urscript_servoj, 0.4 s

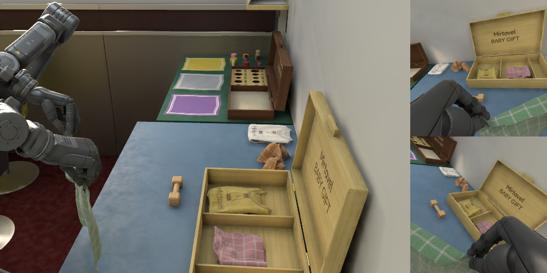R joints 132 62 -92 104 -69 68 -161, 484 -202 1086, -2 22 -97, 85 52 10, 0, tips 14 37 125, 25 49 125, 7 51 127, -10 43 56, -22 42 51. L joints 152 21 -91 127 92 -89 141, 369 -3 1087, 28 -34 -90, -88 -47 -10, 0, tips 16 -46 124, 25 -50 126, 6 -49 124, -10 -43 56, -22 -42 51. Torso joints 182. Base. Camera 804 -889 1561, -8 88 -47, 100 8 -1
servoj([2.3046, 1.0744, -1.6012, 1.8231, -1.2039, 1.1829, -2.8102]) # right
rq_move(255) # right
set_thumb([0.014, 0.037, 0.125]) # right
set_index([0.025, 0.049, 0.125]) # right
set_middle([0.007, 0.051, 0.127]) # right
set_ring([-0.010, 0.043, 0.056]) # right
set_little([-0.022, 0.042, 0.051]) # right
servoj([2.6448, 0.3743, -1.5931, 2.2214, 1.6112, -1.5498, 2.4611]) # left
rq_move(255) # left
set_thumb([0.016, -0.046, 0.124]) # left
set_index([0.025, -0.050, 0.126]) # left
set_middle([0.006, -0.049, 0.124]) # left
set_ring([-0.010, -0.043, 0.056]) # left
set_little([-0.022, -0.042, 0.051]) # left
set_torso([0.182])
set_base([0.000, 0.000, 0.0000])

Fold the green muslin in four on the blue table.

servoj([2.3011, 1.0770, -1.6022, 1.8277, -1.2067, 1.1791, -2.8097]) # right
set_thumb([0.019, 0.074, 0.107]) # right
set_index([0.018, 0.033, 0.117]) # right
set_middle([0.005, 0.032, 0.116]) # right
set_little([-0.021, 0.041, 0.051]) # right
servoj([2.6449, 0.3747, -1.5929, 2.2218, 1.6120, -1.5503, 2.4622]) # left
rq_move(254) # left
set_thumb([0.020, -0.076, 0.107]) # left
set_index([0.018, -0.034, 0.118]) # left
set_middle([0.005, -0.036, 0.116]) # left
set_ring([-0.011, -0.043, 0.056]) # left
set_little([-0.021, -0.041, 0.051]) # left
set_base([0.000, 0.000, -0.0001])
